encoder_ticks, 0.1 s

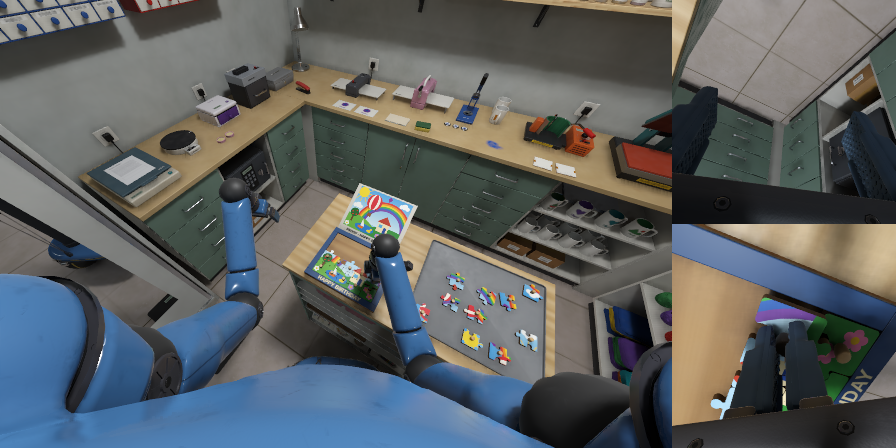R joints -18 4 105 0 -109 -79, 437 -101 53, 0 0 -100, -99 -11 0, 10. L joints 14 20 102 5 -102 -14, 590 324 168, 35 -1 -94, 3 100 0, 94. Torso joints 765. Base. Camera 104 7 822, 59 6 -81, 9 -100 0
1844,2094,3239,2047,810,1153,10,2210,2274,3211,2110,882,1890,94,765,0,0,2048

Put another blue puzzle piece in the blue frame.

1844,2092,3237,2047,814,1153,0,2210,2274,3211,2110,882,1890,94,765,0,0,2048
